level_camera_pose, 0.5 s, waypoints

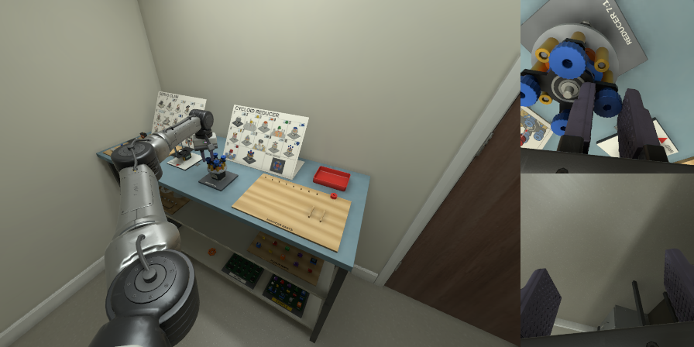R 261 291 -490, 0 100 0, 10 0 -99, 94. L -233 451 770, 0 100 0, -96 0 -28, 24. Base. Head 84 35. Camera 583, 0 57 82, 100 0 0
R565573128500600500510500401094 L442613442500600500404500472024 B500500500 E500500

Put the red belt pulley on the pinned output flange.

L442613442500600500404500472039
